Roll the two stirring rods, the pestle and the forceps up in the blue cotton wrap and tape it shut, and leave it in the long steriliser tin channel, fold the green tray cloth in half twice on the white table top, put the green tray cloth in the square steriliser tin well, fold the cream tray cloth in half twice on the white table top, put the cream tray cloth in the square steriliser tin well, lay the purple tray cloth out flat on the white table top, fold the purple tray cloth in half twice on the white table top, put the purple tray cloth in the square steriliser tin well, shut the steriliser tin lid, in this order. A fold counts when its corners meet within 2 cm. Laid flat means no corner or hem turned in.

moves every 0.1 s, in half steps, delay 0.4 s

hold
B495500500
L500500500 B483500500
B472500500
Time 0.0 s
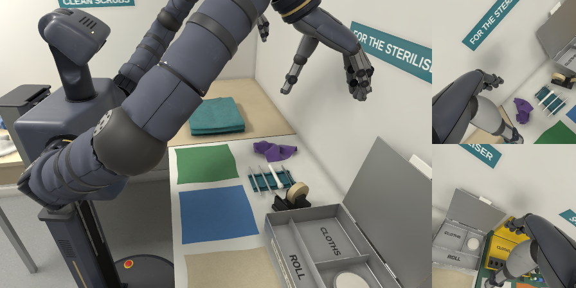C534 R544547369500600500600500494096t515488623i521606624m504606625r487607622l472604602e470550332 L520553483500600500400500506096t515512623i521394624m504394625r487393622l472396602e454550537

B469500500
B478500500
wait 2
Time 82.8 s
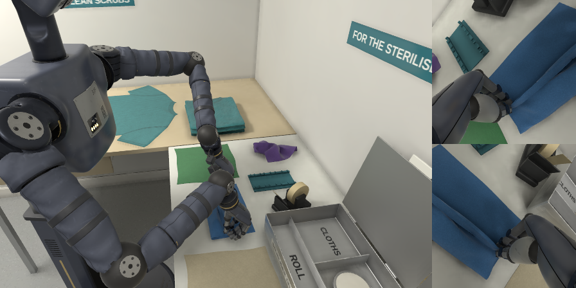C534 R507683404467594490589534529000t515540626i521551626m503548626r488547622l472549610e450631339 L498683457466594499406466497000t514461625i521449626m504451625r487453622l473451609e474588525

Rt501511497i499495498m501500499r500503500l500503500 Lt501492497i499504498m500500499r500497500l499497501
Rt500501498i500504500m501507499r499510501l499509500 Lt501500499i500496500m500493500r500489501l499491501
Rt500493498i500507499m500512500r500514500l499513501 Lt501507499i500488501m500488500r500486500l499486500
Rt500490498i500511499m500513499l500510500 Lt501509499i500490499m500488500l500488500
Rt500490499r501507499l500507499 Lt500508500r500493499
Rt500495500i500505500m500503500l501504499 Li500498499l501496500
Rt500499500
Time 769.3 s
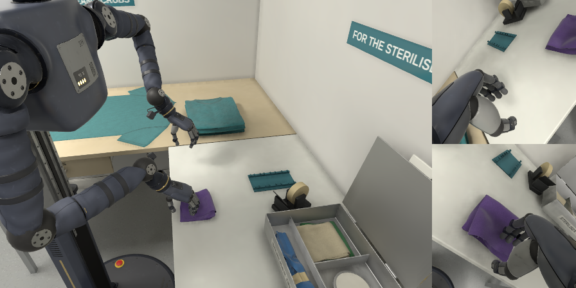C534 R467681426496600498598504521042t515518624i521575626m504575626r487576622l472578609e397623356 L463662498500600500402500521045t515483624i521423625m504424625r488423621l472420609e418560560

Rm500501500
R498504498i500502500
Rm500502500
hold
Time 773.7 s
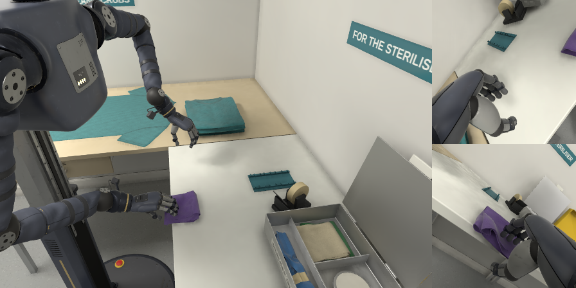C534 R453687427550586511584449519050t515514624i521580625m504579625r487579622l472582609e379620352 L463662498500600500402500521045t515483624i521423625m504424625r488423621l472420609e418560560

R523502506501500494500
R527502505
R524502504500500500500
R512502503
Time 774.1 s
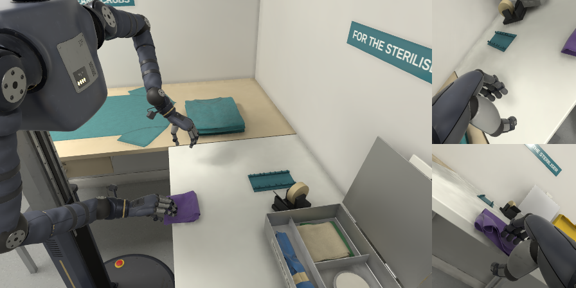C534 R453688427561578513576437518050t515514624i521580625m504579625r487579622l472582609e382621353 L463662498500600500402500521045t515483624i521423625m504424625r488423621l472420609e418560560

hold
R500498500
hold
R500500500
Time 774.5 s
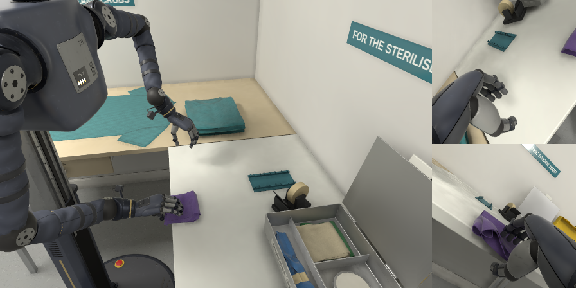C534 R458689428562577514575436517050t515514624i521580625m504579625r487579622l472582609e386622355 L463662498500600500402500521045t515483624i521423625m504424625r488423621l472420609e418560560

Rt500504500i500496500m500496500r500496500l500494500
R498496500t500512500i500488500m500488500r500488500l500487500
R494490499t500512500i500488500r500488500
R494488497t500502500i500499500m500499500r500495500l500496500
R494488499t500506499i500497499m500499500r500495500l500496500
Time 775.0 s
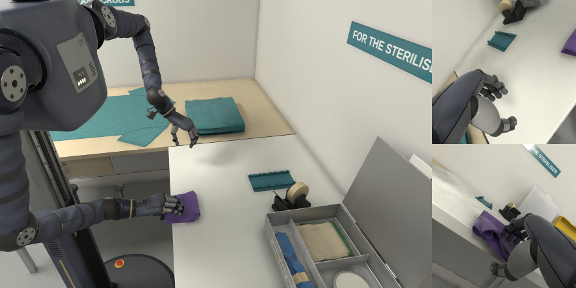C534 R458689428562577514575436517050t515514624i521580625m504579625r487579622l472582609e386622355 L463662498500600500402500521045t515483624i521423625m504424625r488423621l472420609e418560560

R494488499t500509498i500495499m500498499r500496500l500496500
R496490498
R498490498e488498497
R498488500t500496501i500502501m500501501r500499500l500499500
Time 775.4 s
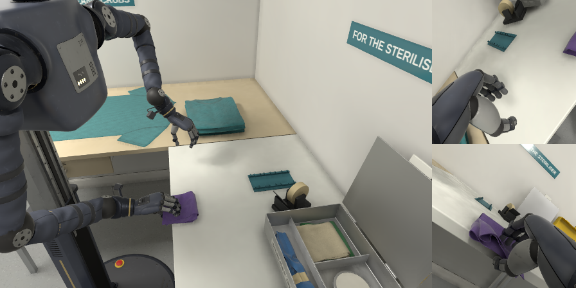C534 R458687428562577514575436517032t515523624i521571626m504571625r487569622l472571609e385621354 L463662498500600500402500522045t515483624i521423625m504424625r488423621l472420609e418560560

R496488500i500502501m500499501r500503500l500503500
Rt500498501i500501500m500501500r500498500l500498500
Rt500498501m500498500r500502500l500502500
R502500500m500499500
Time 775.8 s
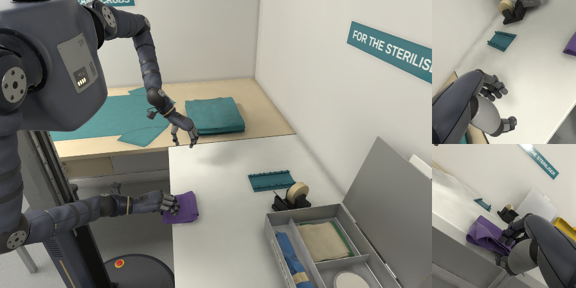C534 R457684428562577514575436517018t515533623i521565625m504567624r487564622l472566609e383621353 L463662498500600500402500522045t515483624i521423625m504424625r488423621l472420609e418560560

R500500500
hold
R500500500
R504500502
R508500503502500500500
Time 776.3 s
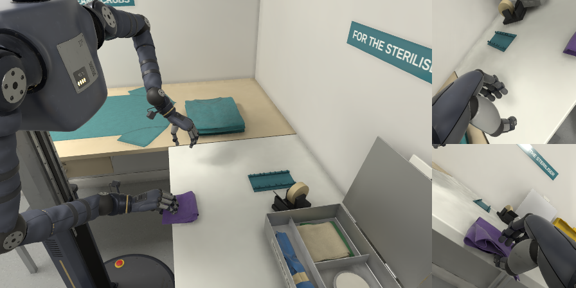C534 R456683428562577514575436517024t515528624i521566625m504567625r487565622l472567609e382621352 L463662498500600500402500521045t515483624i521423625m504424625r488423621l472420609e418560560

R510496501
R508492501
R508490501
R506490501
